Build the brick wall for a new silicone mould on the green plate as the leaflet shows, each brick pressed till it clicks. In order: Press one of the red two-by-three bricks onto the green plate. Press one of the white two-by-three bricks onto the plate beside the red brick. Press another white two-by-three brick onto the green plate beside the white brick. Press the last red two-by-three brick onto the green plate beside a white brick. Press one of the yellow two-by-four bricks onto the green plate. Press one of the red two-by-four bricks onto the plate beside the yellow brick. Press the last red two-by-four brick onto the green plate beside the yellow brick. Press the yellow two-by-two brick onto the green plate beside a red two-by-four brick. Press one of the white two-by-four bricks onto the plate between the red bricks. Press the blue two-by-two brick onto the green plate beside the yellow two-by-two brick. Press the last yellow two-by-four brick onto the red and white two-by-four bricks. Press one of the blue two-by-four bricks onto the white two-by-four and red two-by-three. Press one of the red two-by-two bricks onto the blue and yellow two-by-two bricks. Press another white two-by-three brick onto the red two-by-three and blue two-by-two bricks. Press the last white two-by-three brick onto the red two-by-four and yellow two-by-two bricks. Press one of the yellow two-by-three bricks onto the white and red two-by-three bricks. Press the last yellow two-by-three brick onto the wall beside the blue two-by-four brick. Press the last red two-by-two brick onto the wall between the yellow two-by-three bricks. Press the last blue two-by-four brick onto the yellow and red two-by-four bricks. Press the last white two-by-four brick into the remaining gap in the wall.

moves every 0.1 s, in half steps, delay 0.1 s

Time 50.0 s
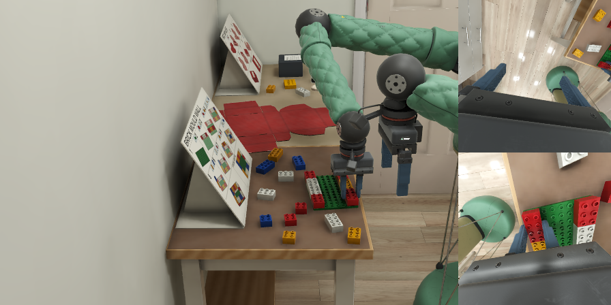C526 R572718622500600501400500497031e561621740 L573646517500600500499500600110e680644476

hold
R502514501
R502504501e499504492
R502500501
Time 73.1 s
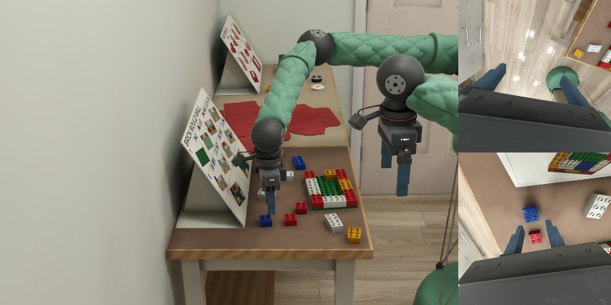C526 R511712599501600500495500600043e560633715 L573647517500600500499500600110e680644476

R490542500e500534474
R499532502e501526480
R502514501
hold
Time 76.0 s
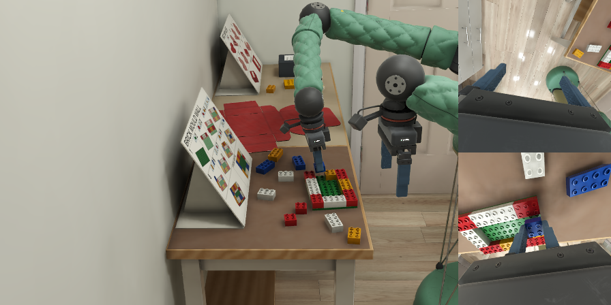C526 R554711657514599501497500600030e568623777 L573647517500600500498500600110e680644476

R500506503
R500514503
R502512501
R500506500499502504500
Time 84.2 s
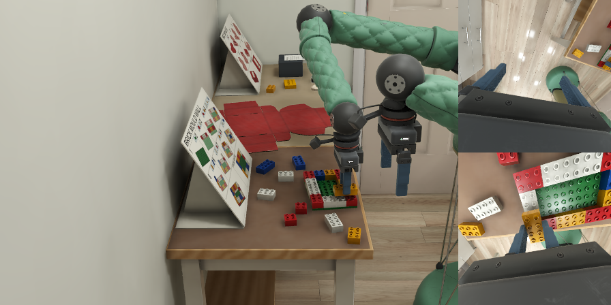C526 R567709618500600500497500600030e562616739 L573647517500600500499500600110e680644476

hold
hold
hold
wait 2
R502506504
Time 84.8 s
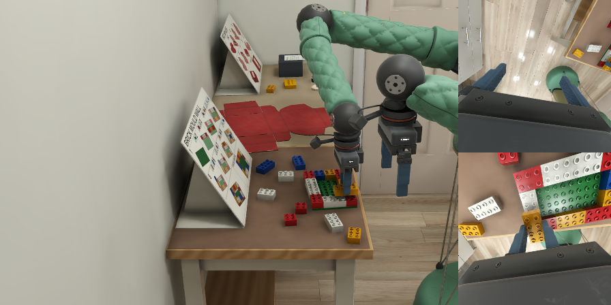C526 R567709618500600500497500600030e562616739 L573647517500600500498500600110e680644476

R502514504
R502516501
R502514501
R502522501
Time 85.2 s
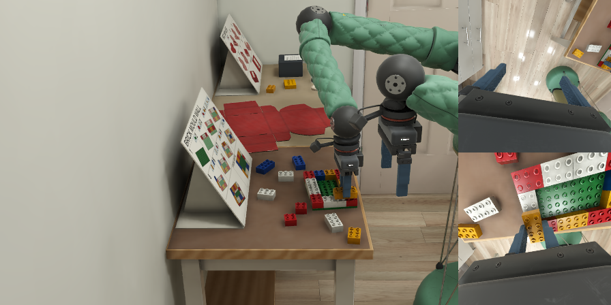C526 R567712618500600500497500600030e562618738 L573647517500600500498500600110e680644476

R503528502
R503530502
hold
R502514504
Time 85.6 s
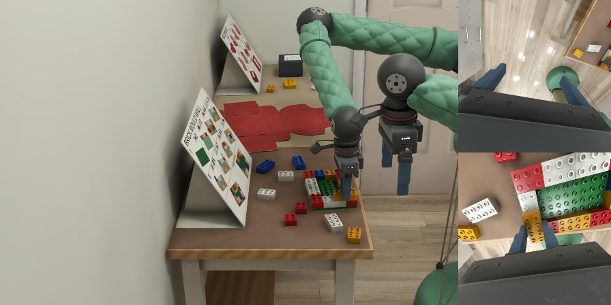C526 R567713618500600500497500600030e561619738 L573647517500600500499500600110e680643476

R502502504
R502500504
hold
R503500502
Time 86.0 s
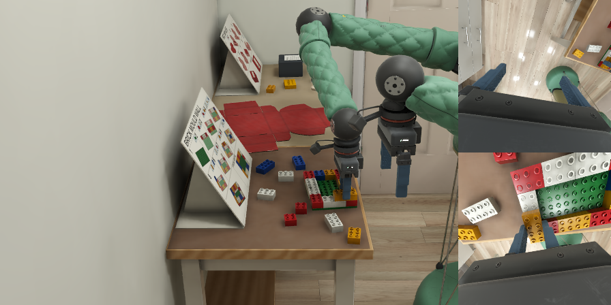C526 R567713618500600500497500600030e561619738 L572647517500600500498500600110e680644476

hold
R503500502500500500513
hold
hold
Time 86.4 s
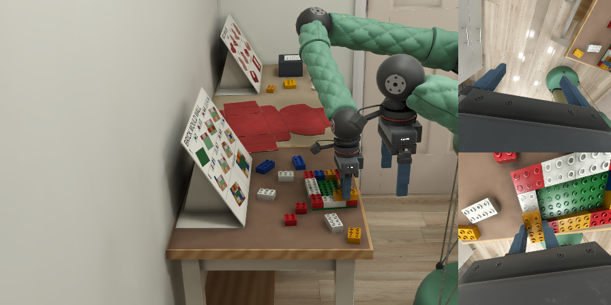C526 R567713618500600500497500600040e561619738 L573647517500600500498500600110e680644476

hold
R502492501
R500468503500498500500
R495446509500496500500
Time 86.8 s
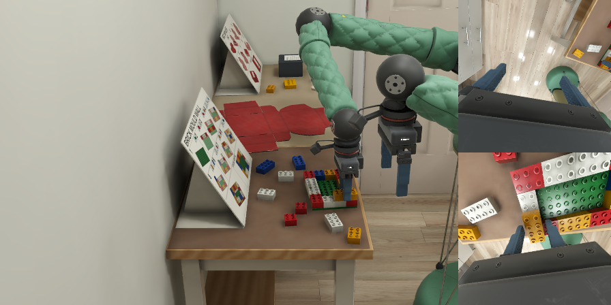C526 R567712618500600500496500600043e562618739 L573647517500600500498500600110e680644476

R478450531500488500500
R458470553498478499500
R439488574500470500500
R429496587500466500500
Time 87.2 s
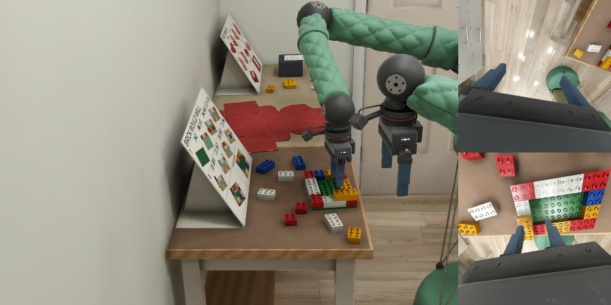C526 R559704628500600500482500598043e563617750 L573647517500600500499500600110e680644476

R425498591500462500500e509518576
R425498591500462500500e511518570
R426496590502462501500
R425496591502462501500
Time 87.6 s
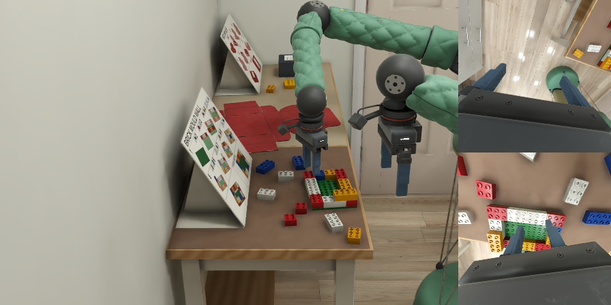C526 R542705647500600500456500590043e566620768 L573647517500600500498500600110e680644476

R424496593500462500500
R424498593500462500500
R425498591500462500500
R425500588499462502500
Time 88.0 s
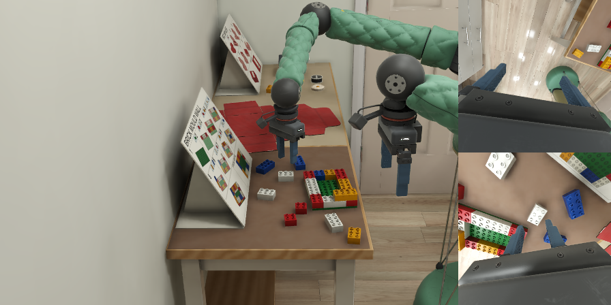C526 R526705666501600500432500574043e570625783 L573647517500600500499500600110e680644476

R438510576500468503500e508522529
R450522563502474501500e504522518
R468536541500482500500e496528505
R484542523500490500500
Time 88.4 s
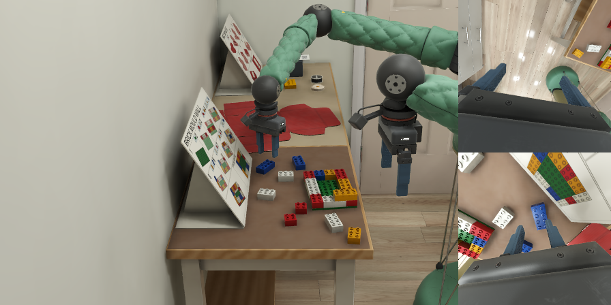C526 R514709679501600500419500559043e572629789 L573647517500600500498500600110e680644476

R494528511
R499508504
hold
hold
